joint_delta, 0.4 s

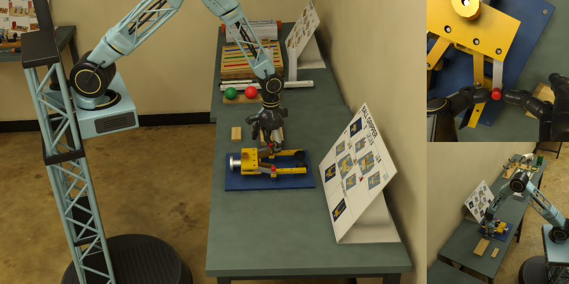R joints 24 45 7 109 -11 26 -98, 649 -197 56, -1 0 -100, 2 100 0, 20, tips 0 -25 157, 30 102 173, 0 18 158, -30 101 173. Torso joints 618. Camera -23 -1739 1113, 24 82 -52, 95 -32 -7

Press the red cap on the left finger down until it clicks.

R505485505507501504498501t500501500i500521486m500502502r500521486
